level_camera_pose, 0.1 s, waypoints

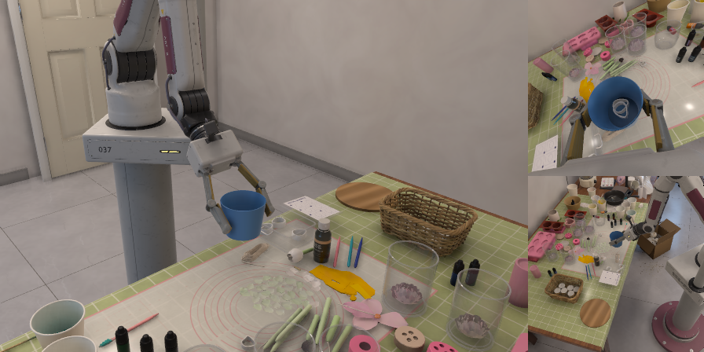R -23 436 768, 47 64 -61, -84 12 -53, 86. Camera 557, 1 41 91, 100 -3 0
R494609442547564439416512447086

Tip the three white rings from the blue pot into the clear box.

R514609457557560444418540459081
